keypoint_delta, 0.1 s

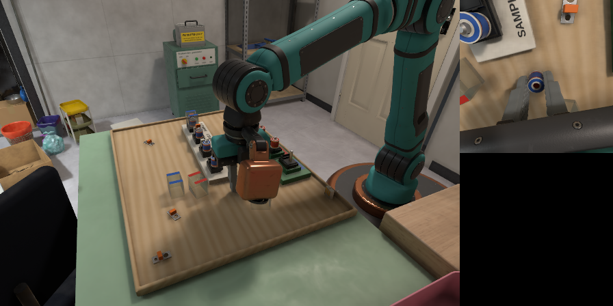R 21 396 491, 0 100 0, 95 0 32, 20. Camera 1263, 0 54 84, 100 0 0

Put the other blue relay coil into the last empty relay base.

R501492500505499503494499499
